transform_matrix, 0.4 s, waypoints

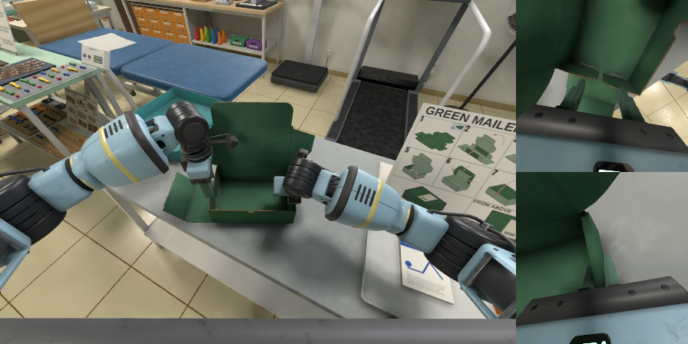R 552 -99 20, 46 -1 -89, -3 -100 0, 9. L 530 137 91, 2 -4 -100, -99 -10 -2, 58. Base. Head 0 49. Camera 169 -1 553, 66 0 -75, 0 -100 0
right matrix: 0.887 -0.026 0.460 0.552 -0.023 -1.000 -0.013 -0.099 0.460 0.001 -0.888 0.020; gripper: 0.009
left matrix: 0.100 -0.995 0.023 0.530 -0.994 -0.101 -0.038 0.137 0.040 -0.019 -0.999 0.091; gripper: 0.058
base: 0.000 0.000 0.000
head: 0.001 0.852

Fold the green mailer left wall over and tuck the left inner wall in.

right matrix: 0.882 -0.026 0.470 0.555 -0.021 -1.000 -0.017 -0.099 0.470 0.005 -0.883 0.014; gripper: 0.007
left matrix: 0.630 -0.767 0.125 0.519 -0.771 -0.636 -0.017 0.211 0.093 -0.085 -0.992 0.099; gripper: 0.035
head: -0.001 0.851
